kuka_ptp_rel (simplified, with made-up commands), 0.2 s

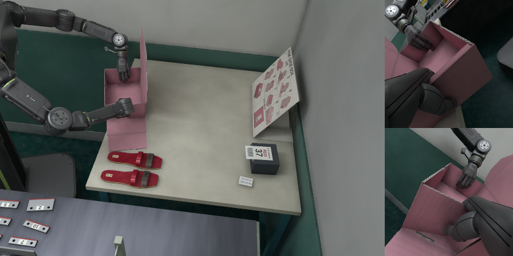R joints 47 32 -57 66 104 -65 -65, 528 -117 834, -14 22 -97, 20 96 19, 0, tips 9 39 103, 18 45 106, 6 50 107, -11 39 102, -23 41 92. L joints 62 29 -76 58 102 -66 -77, 566 147 836, 1 8 -100, 7 99 8, 4, tips 14 -35 104, 18 -50 104, 3 -52 103, -10 -51 101, -23 -52 92. Torso joints 759. Base. Camera 477 -1431 2045, 22 67 -71, 97 -25 6

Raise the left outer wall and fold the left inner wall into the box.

R: PTP_REL {A1 -1.48, A2 2.08, A3 -0.18, A4 4.75, A5 -1.22, A6 2.81, A7 3.72}
R: GRIP(0.2)
L: PTP_REL {A1 0.64, A2 -0.47, A3 0.20, A4 -0.50, A5 0.21, A6 -1.40, A7 -1.30}
L: GRIP(0.0)
L: SET_thumb({thumb_x 1.0, thumb_y -3.0, thumb_z -4.0})
L: SET_index({index_x -0.2, index_y 2.0, index_z -1.9})
L: SET_middle({middle_x 0.0, middle_y 1.5, middle_z -0.6})
L: SET_little({little_x -0.1, little_y 1.0, little_z 0.0})
